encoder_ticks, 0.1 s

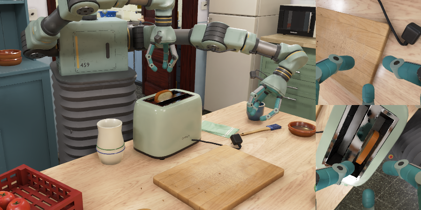R joints 122 -18 -89 83 -91 102 42, 313 207 301, 0 0 -100, -90 -43 0, 44, tips 0 -30 146, 26 15 147, -26 15 147. L joints 100 25 120 44 27 136 41, 520 479 159, 3 -62 -78, -89 34 -31, 43, tips 0 30 147, 26 -15 146, -26 -15 147. Torso joints 317. Camera 1464 -273 590, -88 35 -33, 37 93 1
3434,1843,1030,2990,1013,3209,2530,44,0,-30,146,26,15,147,-26,15,147,3184,2333,3419,2549,2351,3592,2511,43,0,30,147,26,-15,146,-26,-15,147,317

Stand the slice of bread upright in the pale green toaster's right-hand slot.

3436,1843,1031,2987,1015,3211,2526,44,0,-30,146,26,15,147,-26,15,147,3184,2333,3419,2549,2351,3592,2511,44,0,30,147,26,-15,147,-25,-15,147,317
